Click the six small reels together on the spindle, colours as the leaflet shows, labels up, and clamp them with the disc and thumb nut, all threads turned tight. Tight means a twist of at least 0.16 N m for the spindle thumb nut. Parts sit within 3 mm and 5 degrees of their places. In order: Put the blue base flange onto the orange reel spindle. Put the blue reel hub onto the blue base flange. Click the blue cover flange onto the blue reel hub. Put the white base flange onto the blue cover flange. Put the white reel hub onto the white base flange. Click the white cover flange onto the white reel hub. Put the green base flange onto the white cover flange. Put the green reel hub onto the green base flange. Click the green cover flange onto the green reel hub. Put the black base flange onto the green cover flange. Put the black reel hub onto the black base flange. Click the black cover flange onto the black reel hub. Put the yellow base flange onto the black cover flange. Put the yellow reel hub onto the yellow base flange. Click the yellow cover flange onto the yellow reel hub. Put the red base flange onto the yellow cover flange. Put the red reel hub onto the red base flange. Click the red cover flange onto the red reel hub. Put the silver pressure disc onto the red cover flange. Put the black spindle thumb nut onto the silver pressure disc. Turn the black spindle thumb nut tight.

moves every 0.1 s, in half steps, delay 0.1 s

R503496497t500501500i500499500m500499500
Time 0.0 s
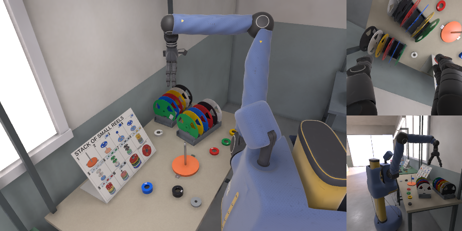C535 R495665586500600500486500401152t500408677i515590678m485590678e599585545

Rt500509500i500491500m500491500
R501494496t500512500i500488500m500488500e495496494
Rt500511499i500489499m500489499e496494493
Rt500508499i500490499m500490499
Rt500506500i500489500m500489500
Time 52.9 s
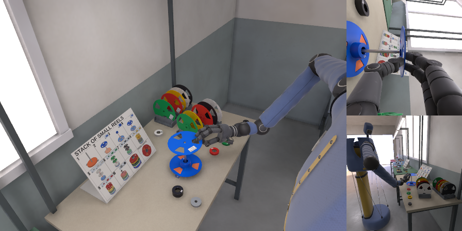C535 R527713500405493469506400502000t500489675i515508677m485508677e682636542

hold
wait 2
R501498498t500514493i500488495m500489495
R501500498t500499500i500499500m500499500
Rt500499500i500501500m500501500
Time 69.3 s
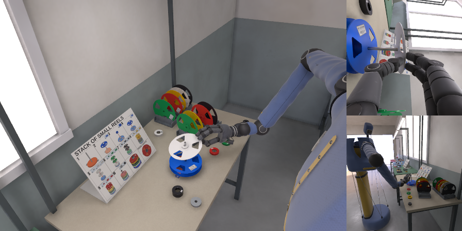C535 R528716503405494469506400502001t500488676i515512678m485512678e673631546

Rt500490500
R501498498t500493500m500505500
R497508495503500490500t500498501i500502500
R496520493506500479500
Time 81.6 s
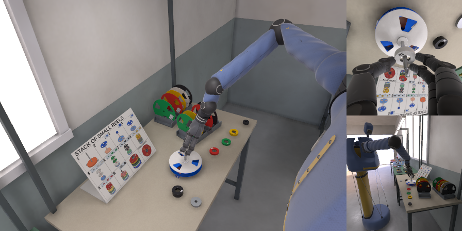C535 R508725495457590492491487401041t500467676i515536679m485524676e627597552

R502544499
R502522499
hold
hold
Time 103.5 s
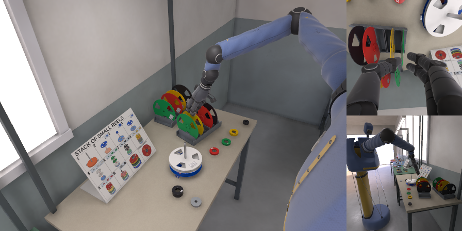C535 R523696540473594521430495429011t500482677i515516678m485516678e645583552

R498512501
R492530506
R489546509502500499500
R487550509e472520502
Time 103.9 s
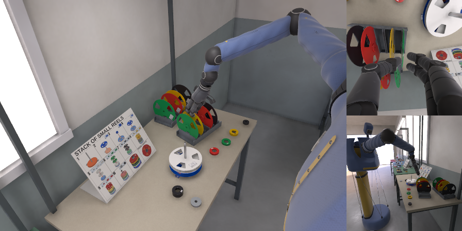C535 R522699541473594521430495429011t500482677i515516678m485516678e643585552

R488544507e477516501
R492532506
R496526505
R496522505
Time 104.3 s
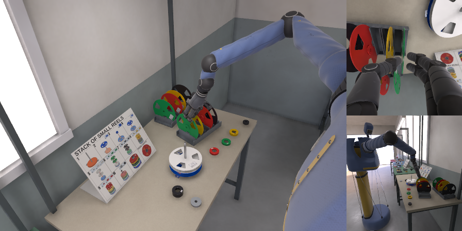C535 R519709544474594522430497429011t500482677i515516678m485516678e639588552

R498514501
hold
hold
hold
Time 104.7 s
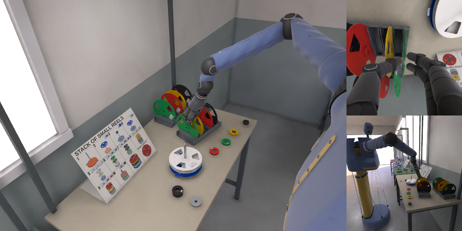C535 R519713545473594522430497429011t500482677i515516678m485516678e638590552

hold
R499498498t500505500i500495500m500496500
R499500498t500506500
Rt500506500i500494500m500495500
Rt500506500i500494500m500495500
Rt500501500m500495500
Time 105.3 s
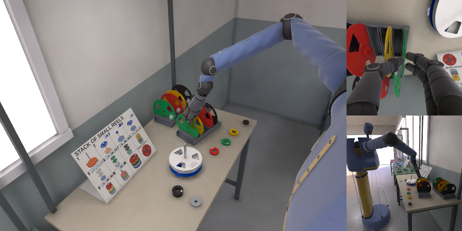C535 R518713545473594522430497429002t500488677i515511678m485513678e638590552

Ri500499499m500495500
Rt500513494i500490496m500493497
R501494496t500525487i500483491m500486492
R504478495t500532481i500476487m500479488
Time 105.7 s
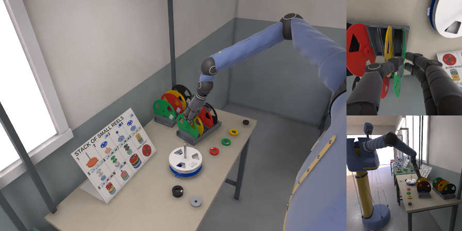C535 R518713545473594522430497429000t500488677i515509678m485509678e638590552

R505456491t500530482i500476488
R508428488t500529483e518470497
R511408483
R516386480
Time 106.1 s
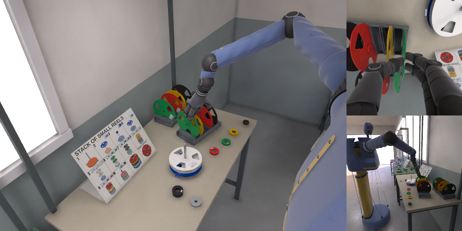C535 R519708544473594522430496429000t500491676i515509678m485509677e640587552

R520376477e525458493
R516382480e521454492
R512400481
R510428480494502505500
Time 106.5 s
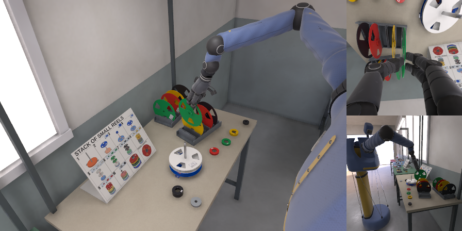C535 R523682540473594522430496429000t500491676i515509678m485509677e647577551

R507458477488502513500
R509486471478502525500
R509502463468502536500
R511512457462502545500e650576480
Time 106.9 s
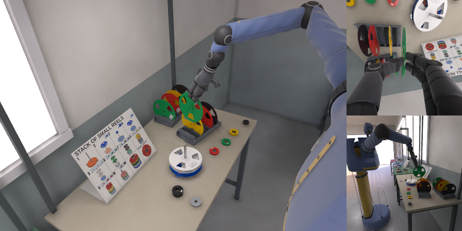C535 R524672536467593517429487430000t500491676i515509678m485509677e658579550

R509518455458502550500e653576469
R506524452457502552500e647576463
R506528452455502553500
R506532452457502552500
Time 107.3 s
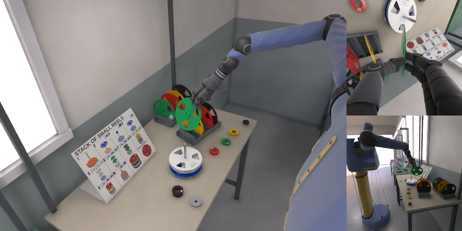C535 R525677526437577491440444443000t500491676i515509678m485509677e686593545

R507536454460502551500
R507540454460502549500
R509544455463502545500
R507548454467502542500
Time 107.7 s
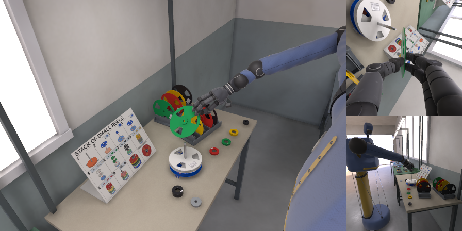C535 R525683515415547475463414465000t500491676i515509678m485509677e700603539

R507548456470502539500
R506548460471502535500
R506548460474502532500
R505552462476502530500e406556528
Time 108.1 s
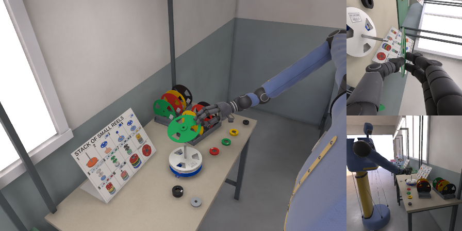C535 R526692507406517469487402487000t500491676i515509678m485509677e693609543

R504556466479502527500e399566524
R504558472484502520500e418568515
R503552484e455560503
R502534492e482542497
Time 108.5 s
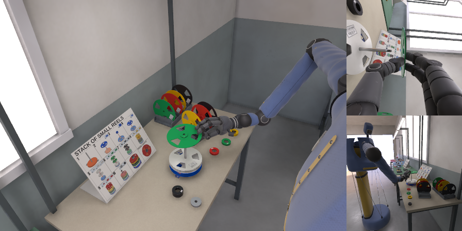C535 R527703501405496469504400501000t500491676i515509678m485509677e675621547

R503514497
hold
hold
hold
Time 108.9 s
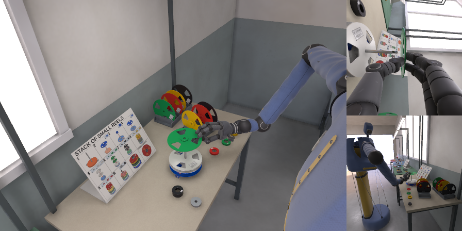C535 R527708500405494469506400502000t500491676i515509678m485509677e673626547

hold
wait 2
R502508494
R504518493e497520497
R504522495e497526495
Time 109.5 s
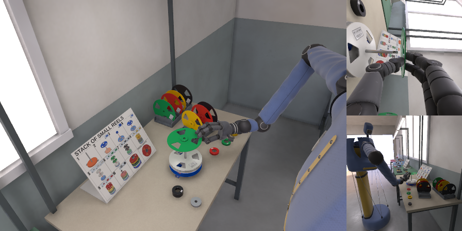C535 R527709500405494469505400502000t500491676i515509678m485509677e673626547

R503518497e502524494
R501516496
R501516496
hold
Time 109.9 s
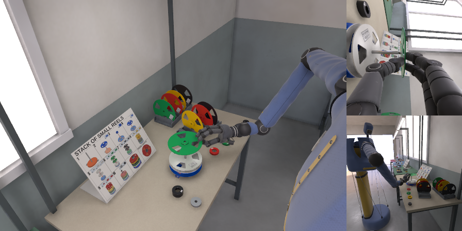C535 R527714500405494469506400502000t500491676i515509678m485509677e673630546

R501500498
hold
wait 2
R501500496t500515493i500488495m500488495
Rt500499500i500499500m500499500
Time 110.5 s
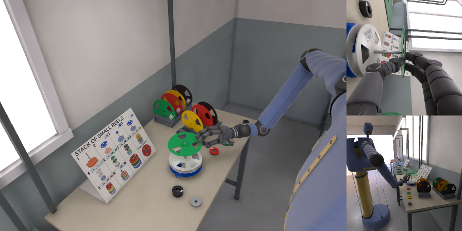C535 R527715500405494469505400502000t500491676i515509678m485509677e672631546

Rt500499500i500501500m500501500
R499498498t500498500i500502500m500503500
Rt500497499i500503499m500503499
Rt500492499i500508499m500508499
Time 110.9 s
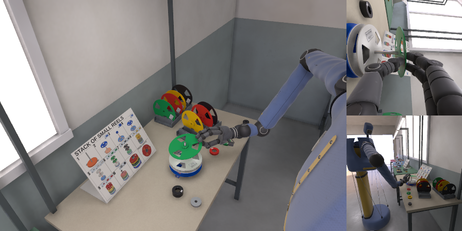C535 R527716500405494469505400502001t500488677i515511679m485512678e672631546

R501496496t500490500i500508500m500507500
R501498496t500494500i500506500
R499504498505500491500
R497512497508500481500e525478499
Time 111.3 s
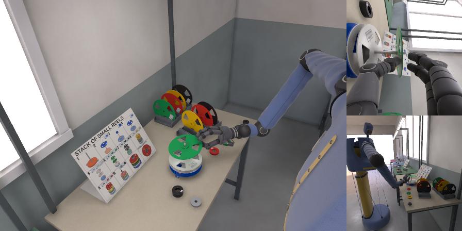C535 R527716500405494469505400502017t500479676i515519678m485519678e672632546

R497516497508500473500e535474496
R497522497509500469500e532470497
R494526498513498464500e523462501
R493534496515498458500e513460504
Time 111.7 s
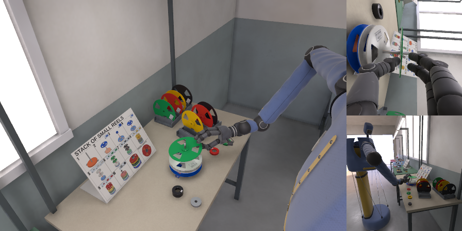C535 R526720499405508469492400498018t500479676i515520678m485519678e677627546

R491538495516500455500e500462506
R493536496516500455500
R498528499513498462500
R506518500508498473500
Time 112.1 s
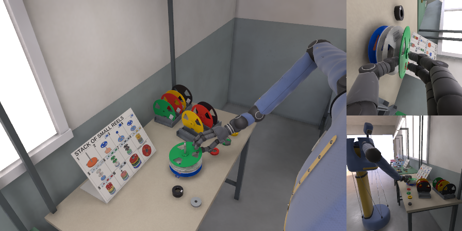C535 R525730499413541472461409487018t500479676i515520678m485519678e677620547

R516510503505500485500
R522504504
R522506504
R520512502t500500501
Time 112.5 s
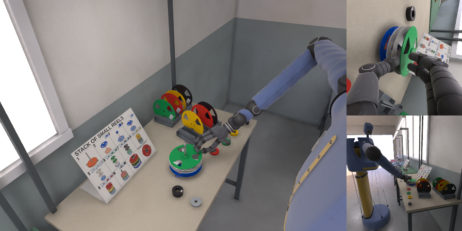C535 R528733500419553474450415484018t500479676i515520678m485519678e678617547

R516518501t500499501
R514522502
R512524502t500493503
R512522502t500494502
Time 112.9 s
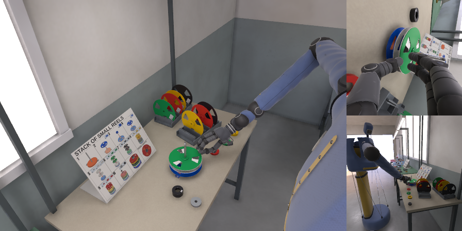C535 R531737501420553473450415483013t500484675i515520678m485519678e679618546

R508510500t500499500
R502500499
hold
hold
